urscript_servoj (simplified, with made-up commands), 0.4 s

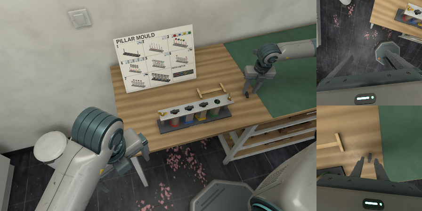R joints 77 74 -86 128 -98 86 -83, 441 -386 46, 0 0 -100, -67 -74 0, 40. L joints 113 68 -76 126 -61 112 -115, 402 358 330, 0 0 -100, 0 -100 0, 128. Torso joints 702. Base. Camera 206 358 897, 46 -31 -83, -61 -79 -5
right: servoj([1.3494, 1.2842, -1.5050, 2.2376, -1.7100, 1.4940, -1.4487])
right: rq_move(176)
left: servoj([1.9662, 1.1800, -1.3247, 2.1975, -1.0606, 1.9569, -2.0023])
left: rq_move(0)
set_torso([0.702])
set_base([0.000, 0.000, 0.0000])

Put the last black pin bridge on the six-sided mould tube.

right: servoj([1.3034, 1.2784, -1.5243, 2.2209, -1.7588, 1.4508, -1.4536])
set_base([0.000, 0.000, -0.0001])
